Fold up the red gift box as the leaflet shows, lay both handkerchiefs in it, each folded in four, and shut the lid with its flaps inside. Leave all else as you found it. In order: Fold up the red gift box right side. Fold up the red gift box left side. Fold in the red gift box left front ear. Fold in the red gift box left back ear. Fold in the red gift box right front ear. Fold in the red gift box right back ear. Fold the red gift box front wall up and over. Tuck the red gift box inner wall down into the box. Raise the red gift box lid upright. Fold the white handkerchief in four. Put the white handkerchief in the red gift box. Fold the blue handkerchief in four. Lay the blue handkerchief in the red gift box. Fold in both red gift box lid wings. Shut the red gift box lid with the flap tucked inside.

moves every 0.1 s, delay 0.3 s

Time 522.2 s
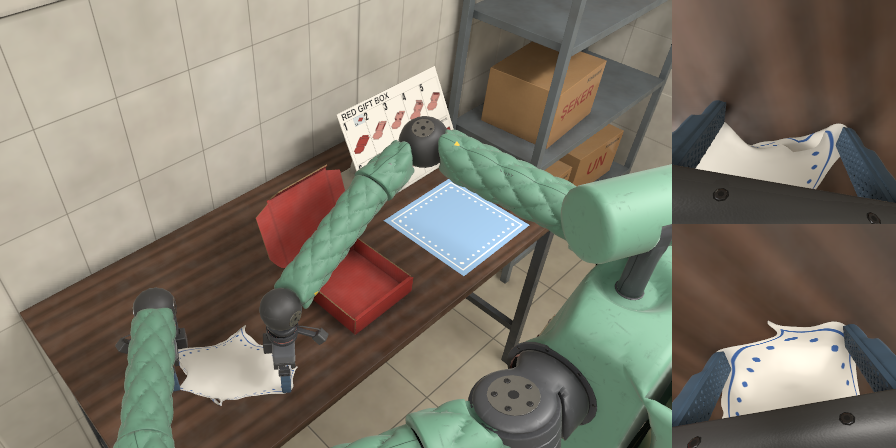C543 R472805455499600500510500400100e554704540 L407805455500600500476500597097e442731335

R506505501 L496502500
R506505501500499499503 L496501499
L496501499499500500500
R506505501 L496501499
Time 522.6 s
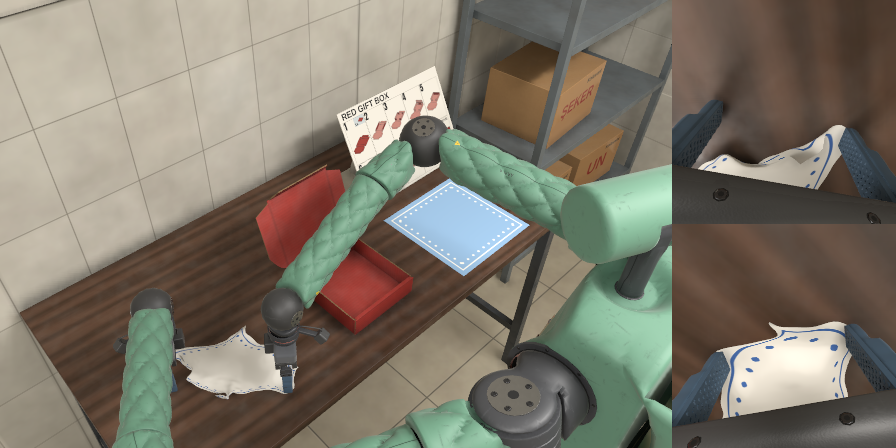C543 R473805455499600500510500401102e555704541 L406805455500600501476499597102e442731335

L497501499
R506505501500499499503 L497501499499499500504
R506505500 L497501499
R506505500500499499503 L496501499499499501504
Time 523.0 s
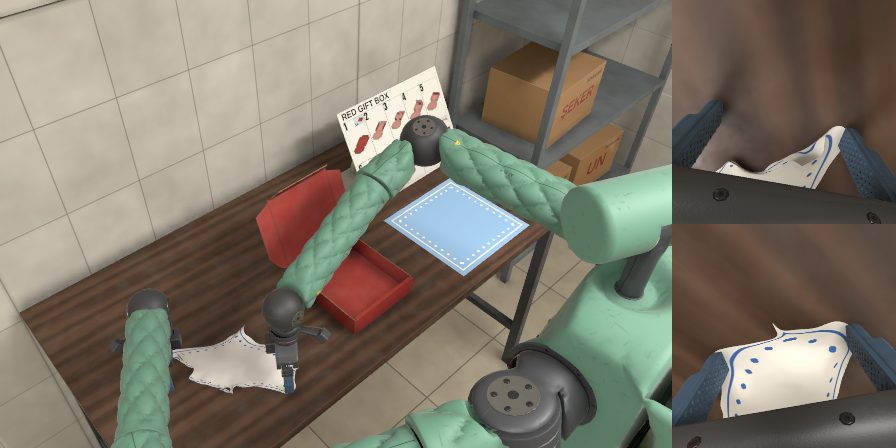C543 R474805455499600500511500401104e555704541 L404805455500600501477499597102e442731335

R506505500 L496501499499500501500
R505505501 L496501499
R504505501500500500500
hold
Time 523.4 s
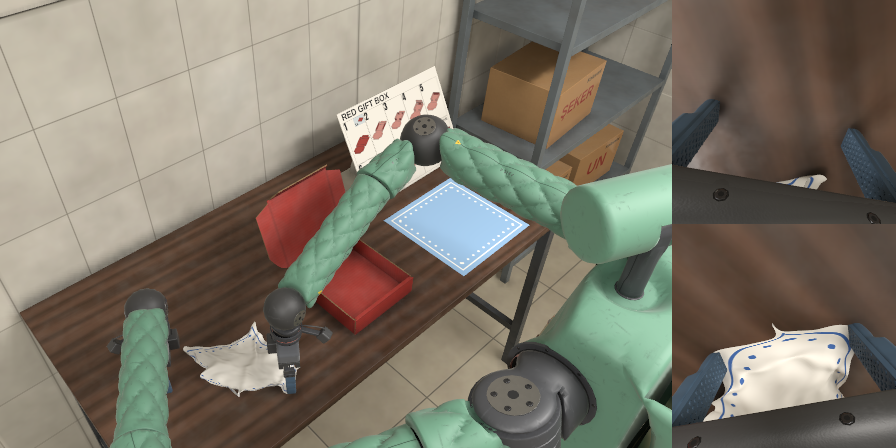C543 R475805455500600500512500401108e555703541 L403805455500600500476500597107e442731336

hold
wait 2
R503499500500500499492 L500494500
R503492501500501499490 L501486499500499500500
R502482503500506500490 L504478496500495500500
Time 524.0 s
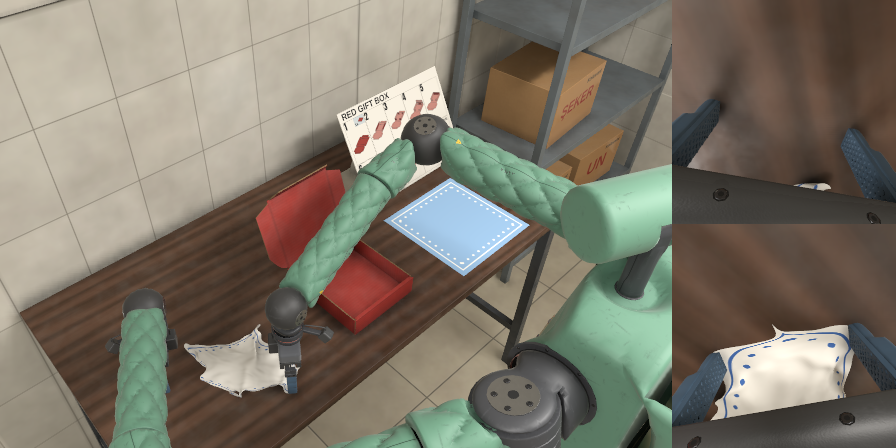C543 R475805455499600500512500401108e556703542 L402805455500600500476500597107e442731336

R502473506500512501500 L507473491500490500496
R502470508500516500503 L509471488500486501500
R501471509500518500500 L510472488500485501494
R499475510500518500500e503489501 L510476488500485500500
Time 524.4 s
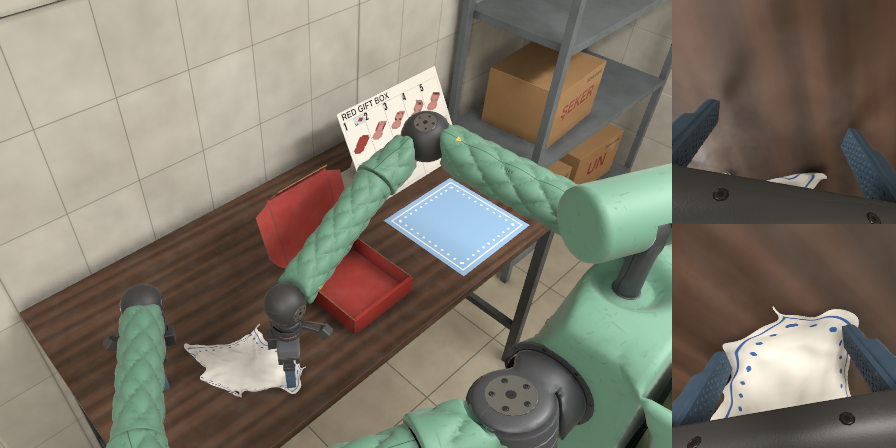C543 R475801456500600500507500400098e556701542 L402800454500600500472500596107e442730335

R498479511500519500500e503490501 L510478488500485499500e502493492
R496482511498519499500e503495502 L512481488500484499500
R496485511497519499500e504503505 L514484488501484499497
R496487512496519499497e504507506 L516487488503484499500
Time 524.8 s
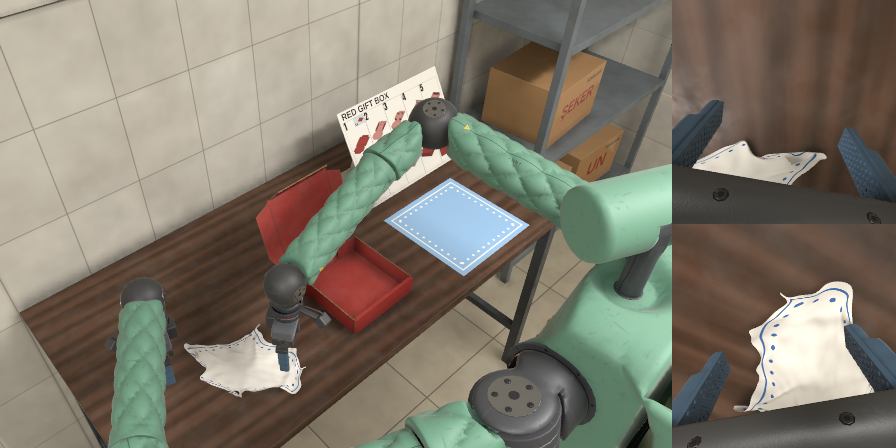C543 R475790460500600500482500402101e560694545 L406790449500600500452500588101e444727329

R495488513496520499500e505504506 L517487489504484498500
R494489513495520499500 L518488490504484498500
R493490513495520499497 L519490490504484498500
R493491514496519499500 L519491491505484498500
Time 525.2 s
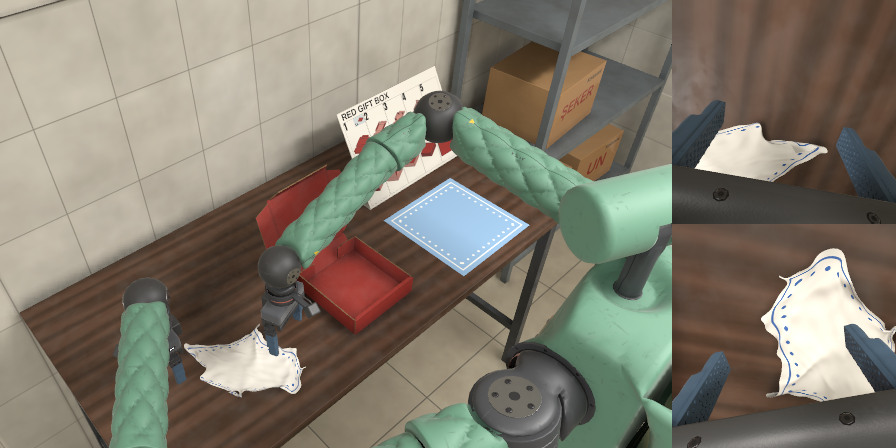C543 R473784465501600496456496411101e563692547 L411784444500600503433498575098e446724322

R492492513496518499500 L520492492505485498497
R491493513496517499500 L521493492504486498500
R491495514496517499500 L521494492504486498500
R491496513497516499500 L520496494504487498500
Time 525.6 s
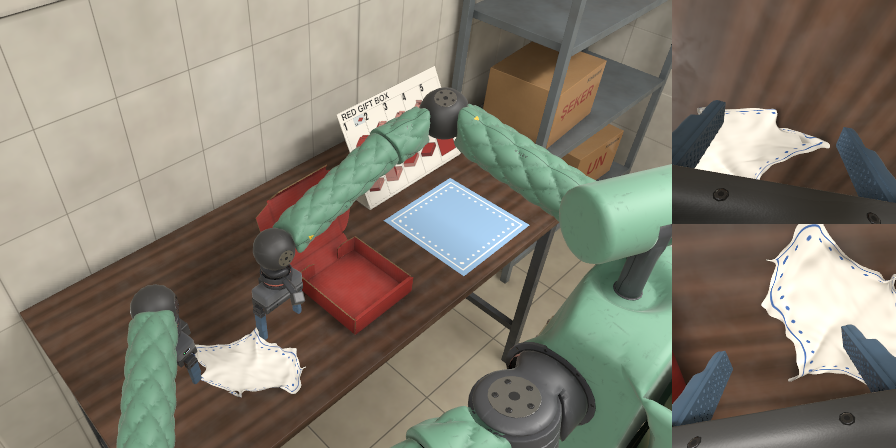C543 R469781471500599489432492427097e566692551 L418780440502599510418496557098e450723313

R492497511497514500500 L518497495503488498500
R495498507498509500500 L513498497502493499500
R499499503
hold
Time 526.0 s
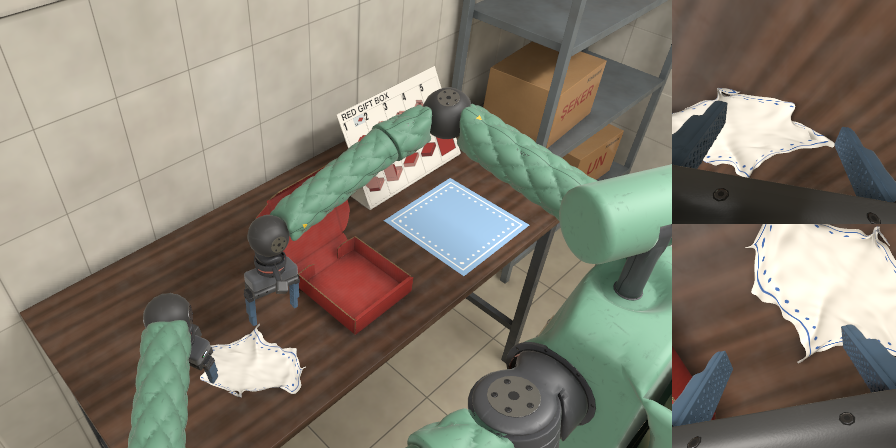C543 R465779476499599484417490446097e568693553 L426779437502599516408495540095e453722306

hold
R498503498499502499494 L505503502501498499494
R494508497499504498490 L509508504501496499488
R491511496498506498500 L512511505502496499500
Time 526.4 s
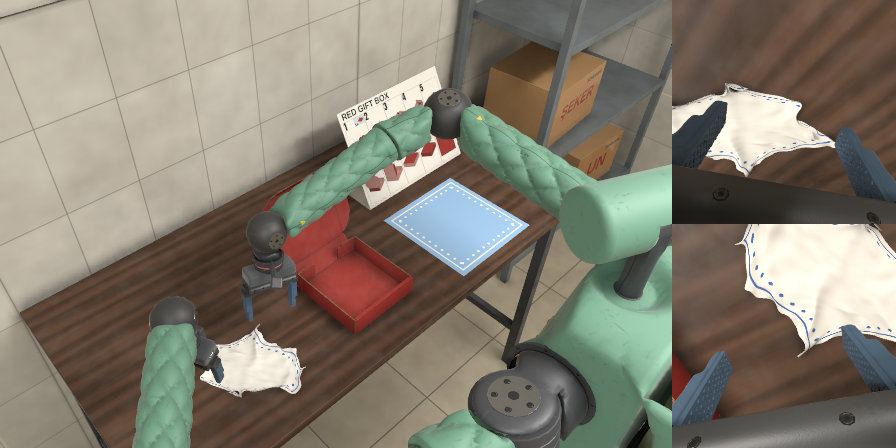C543 R464779477498598483414490451097e568694554 L428779437502598517407495536095e455722304

R490512496498506498495e486514489 L512511506502496499493
R490512496498506497500 L513511506502495498500
R490512495498506497495 L514512506503495498494
R490513495498507497500 L514513506503495499500
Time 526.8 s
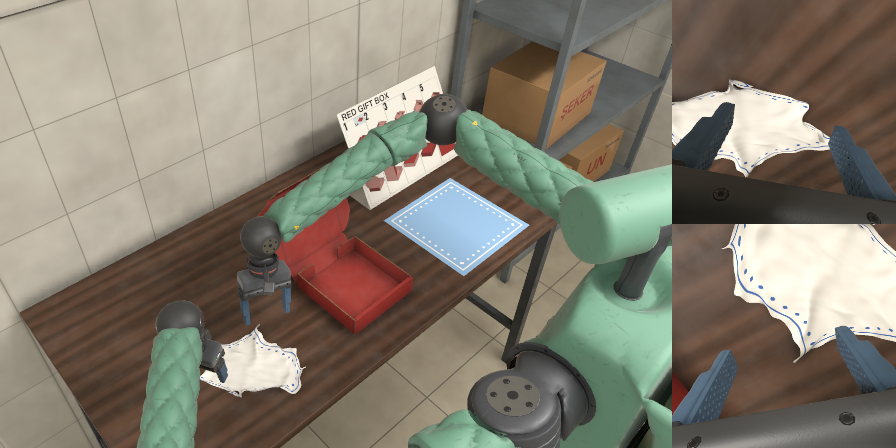C543 R460783476500598481411491456082e566696552 L431783438502598519405496531077e455722304

R490513496498507497495 L513513506503495499493
R489513496497506497500 L513512507502495498500
R489513496497506497495 L513513506502495498494e497504506
R490512496498506497500 L513512506503495499500e498502504
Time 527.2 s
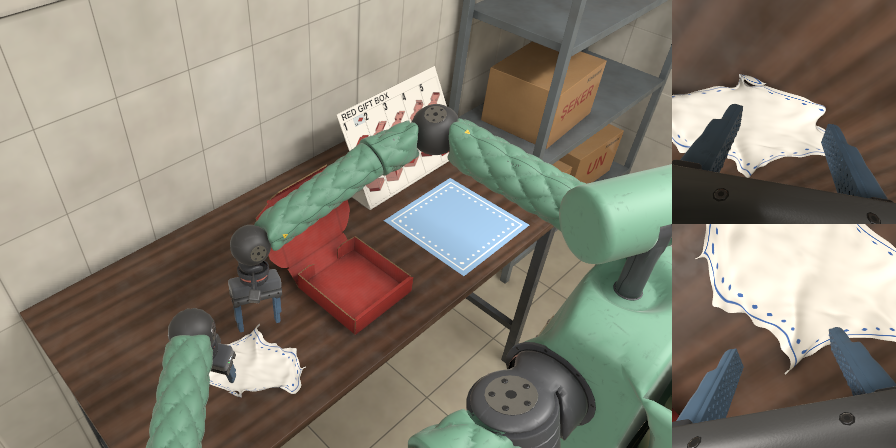C543 R456789474502597478407494465072e562701548 L436788441503597523403497524064e455724304

R491512495498506497496 L513511505503495499495
R491511496498506498500 L512510505502496499500
R492511497498505498500 L511511505502496499500
R496513497499503499500 L507513503
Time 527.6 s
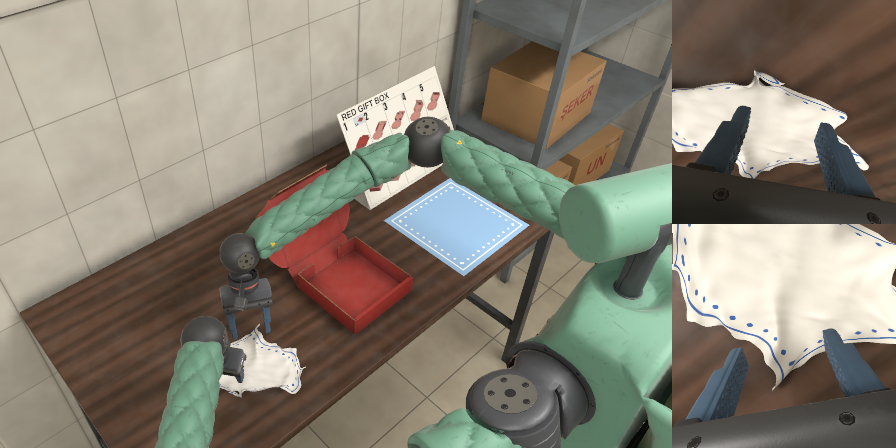C543 R451795472505596474404498473063e557707544 L441794444503596527401499517052e454725304

R499514499 L503515501
R501509500 L501510500
hold
hold
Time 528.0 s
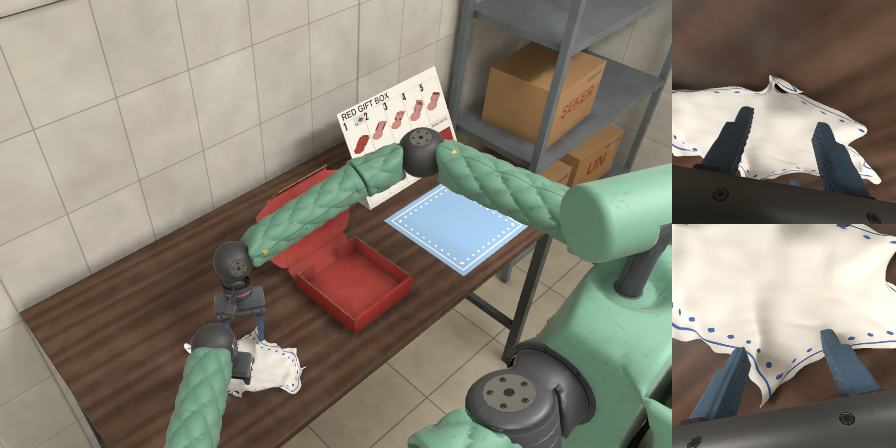C543 R448801471506596471402500479063e554712541 L444800445503596529401500512052e454726305

R502498500
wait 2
R501503500 L501503500
R501507500 L501507500
R501510500 L502510500
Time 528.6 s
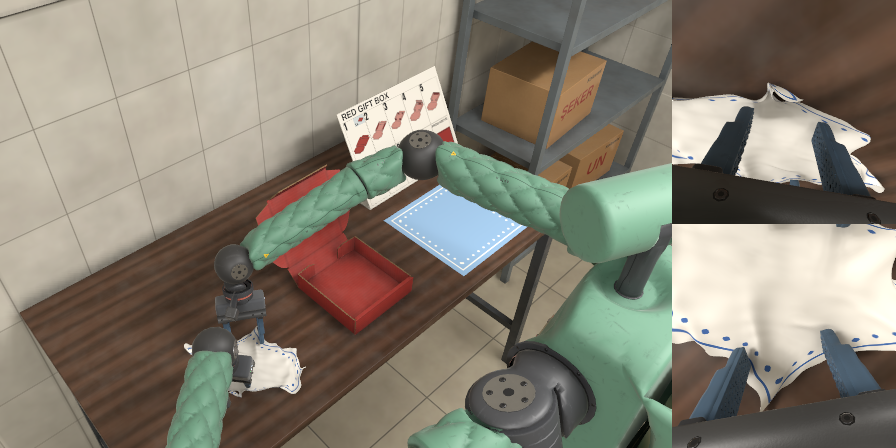C543 R448802471506596471402500479063e554713541 L444802445503596529401500512052e454727305

R501509500 L502509500500500500503
R501509501 L501508499
R501509502500500500503 L501508498499500500505
R501509503 L501508497
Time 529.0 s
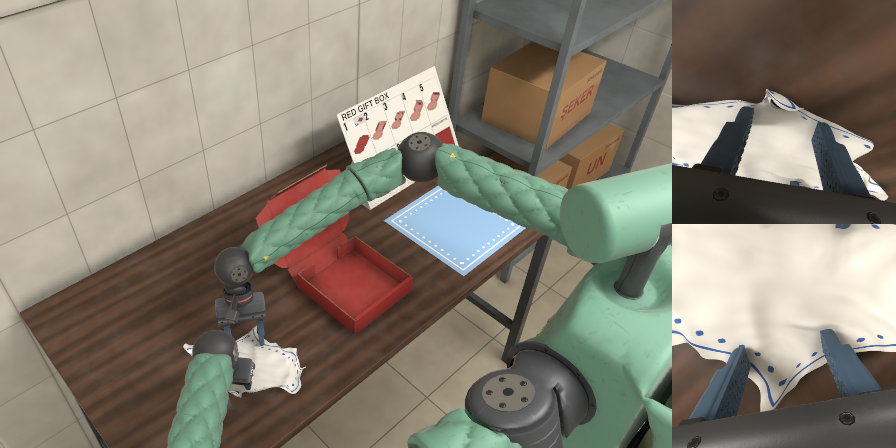C543 R448804471506596471402500479063e554715541 L444804445503596529401500512052e454728306

R501509504500500500504 L501508496499500500503
R501509504 L501508495
R501509504 L501508495
R501509504 L501508495
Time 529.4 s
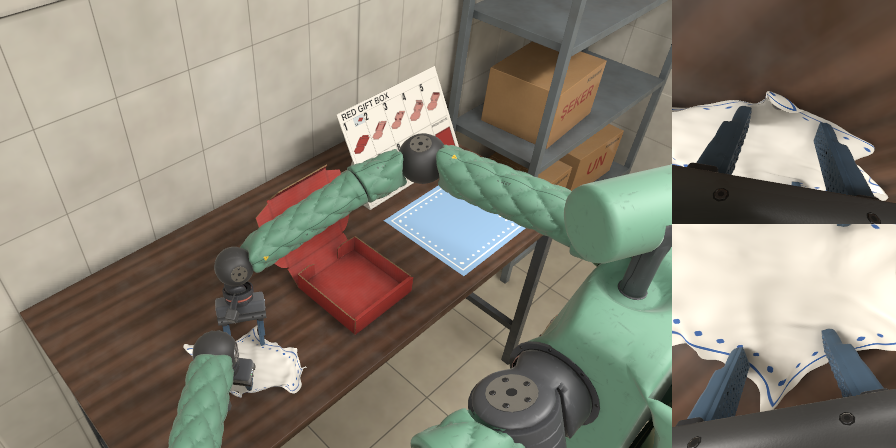C543 R447804471506596471402500479065e553716540 L444804445504596529401500512056e454728306

R501509504501500500503 L501508495499501500504
R501509505 L501507494
L501507494499500500503
R501509505 L501507495
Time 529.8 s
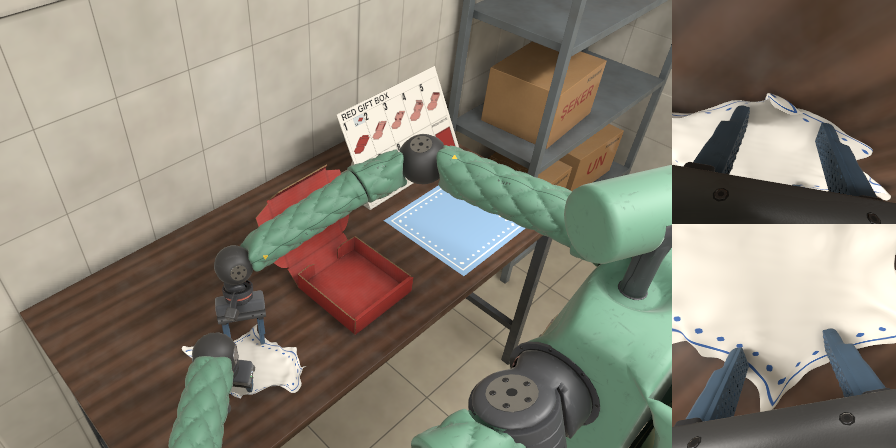C543 R447804472506595471402500479067e554716540 L444804444504595530401500512059e455728305

R501509505501500500503 L501507495499500500503
R501509505 L501507494
R502509504 L501507494
R501509505 L502507495
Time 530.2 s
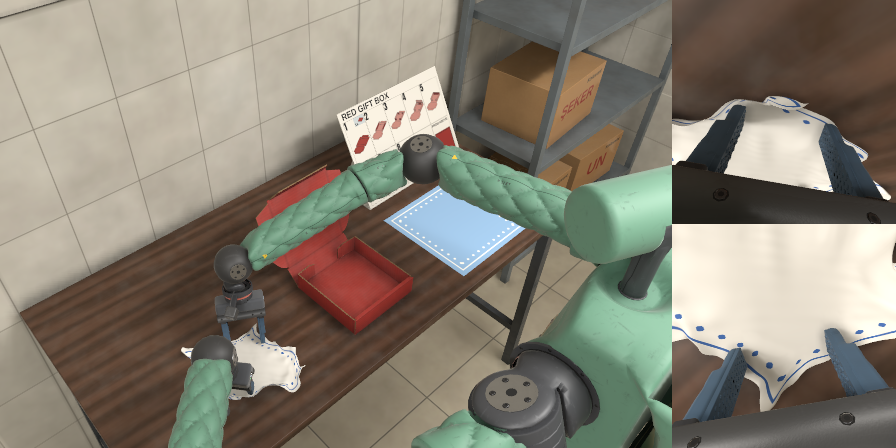C543 R447804473506595471402500479070e554716541 L444804442504595530401500513066e455727303

R501509505501499500503 L502507495499500500505
R501509505 L502507495
R502509504 L501507495
R502509504 L501507494
